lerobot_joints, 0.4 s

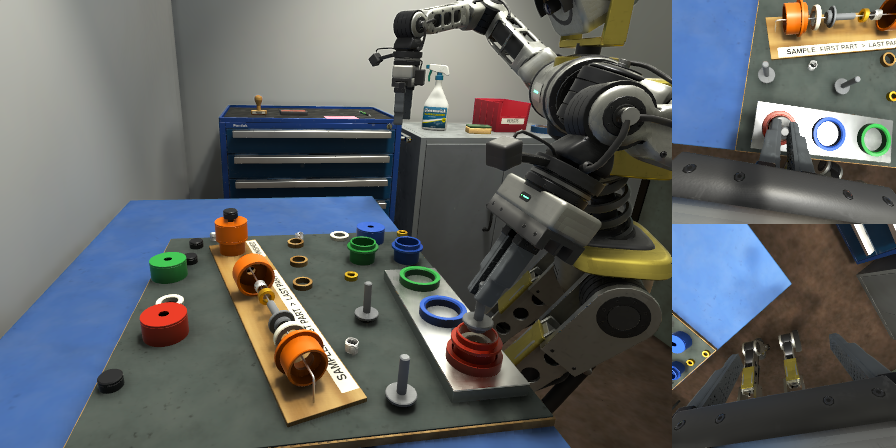R joints 137 37 -123 110 -56 79 -122, 391 -157 1045, 0 0 -100, 0 -100 0, 110. L joints 108 146 -93 139 79 -80 15, 183 495 941, 41 17 -90, 38 -92 0, 9. Torso joints 373. Base. Camera 218 941 1170, 28 -89 -35, -95 -30 3
{"right_j1.pos": 136.8, "right_j2.pos": 37.5, "right_j3.pos": -123.0, "right_j4.pos": 109.8, "right_j5.pos": -56.3, "right_j6.pos": 78.6, "right_j7.pos": -121.8, "right_grip.pos": 100, "left_j1.pos": 107.7, "left_j2.pos": 146.3, "left_j3.pos": -93.3, "left_j4.pos": 139.0, "left_j5.pos": 78.7, "left_j6.pos": -80.0, "left_j7.pos": 14.6, "left_grip.pos": 8, "t1.pos": 373.1, "forward.pos": 0.0, "left.pos": 0.0, "turn_left.pos": 0.0}

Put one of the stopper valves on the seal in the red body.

{"right_j1.pos": 136.8, "right_j2.pos": 37.5, "right_j3.pos": -123.0, "right_j4.pos": 109.8, "right_j5.pos": -56.4, "right_j6.pos": 78.6, "right_j7.pos": -121.8, "right_grip.pos": 100, "left_j1.pos": 98.1, "left_j2.pos": 146.8, "left_j3.pos": -96.6, "left_j4.pos": 138.9, "left_j5.pos": 77.1, "left_j6.pos": -68.5, "left_j7.pos": 15.7, "left_grip.pos": 0, "t1.pos": 373.5, "forward.pos": 0.0, "left.pos": 0.0, "turn_left.pos": 0.0}
